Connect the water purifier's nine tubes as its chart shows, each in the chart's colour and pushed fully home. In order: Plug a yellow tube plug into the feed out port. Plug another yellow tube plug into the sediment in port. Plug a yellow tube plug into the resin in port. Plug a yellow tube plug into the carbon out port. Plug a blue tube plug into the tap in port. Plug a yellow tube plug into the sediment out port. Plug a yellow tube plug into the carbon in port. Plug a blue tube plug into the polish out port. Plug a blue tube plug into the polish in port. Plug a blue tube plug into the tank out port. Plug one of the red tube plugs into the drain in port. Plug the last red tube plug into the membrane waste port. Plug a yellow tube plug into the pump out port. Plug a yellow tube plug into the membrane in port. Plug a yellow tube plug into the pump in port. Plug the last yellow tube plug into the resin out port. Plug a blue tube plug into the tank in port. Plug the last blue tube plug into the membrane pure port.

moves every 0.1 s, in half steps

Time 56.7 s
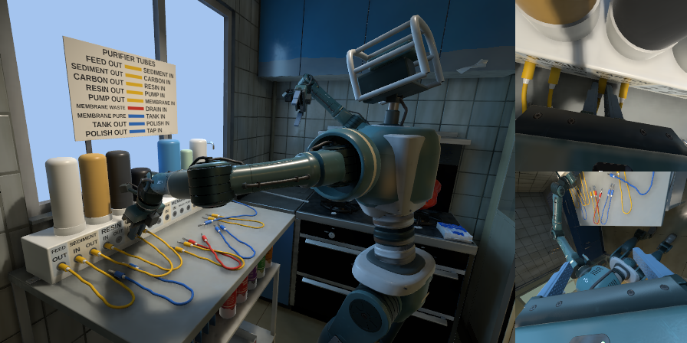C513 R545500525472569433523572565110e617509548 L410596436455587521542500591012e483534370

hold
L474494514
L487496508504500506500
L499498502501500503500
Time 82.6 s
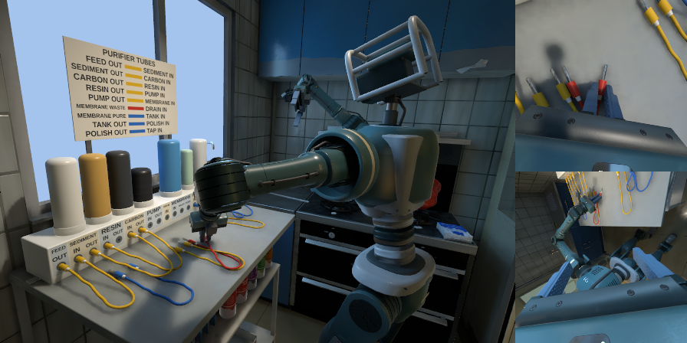C513 R544501526472569433523572565110e617509548 L463604450478587545590500544012e491531357

L490464505500492500500
L478464514500482500500
L467478522500472500500
L460488529499468502500
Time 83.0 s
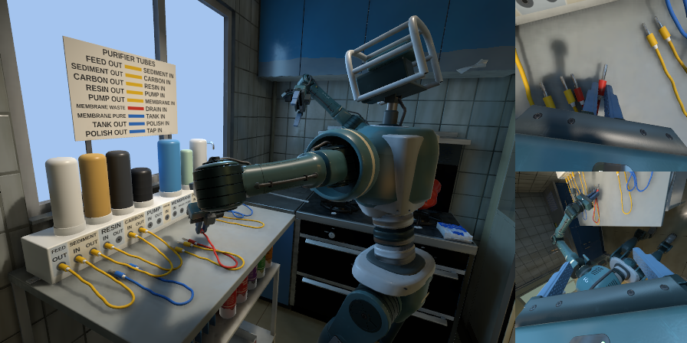C513 R544501525472569433523572565110e617509548 L457598453472587541582499557012e489531359

L456494529499466502500
L456496529499464502500e472508545
L457496527500464500500e473502548
L459494528500464500500e475504547
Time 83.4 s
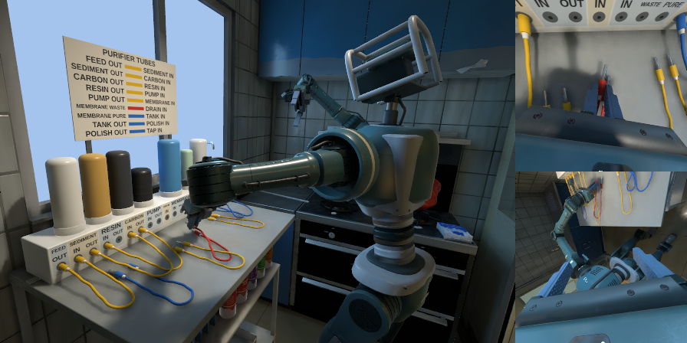C513 R544501525472569433523572565110e617509548 L449597459462587533565499576012e484533368

L459496528500464500500
L454496531499466502500
L449496531499468502500
L450498529500478500500
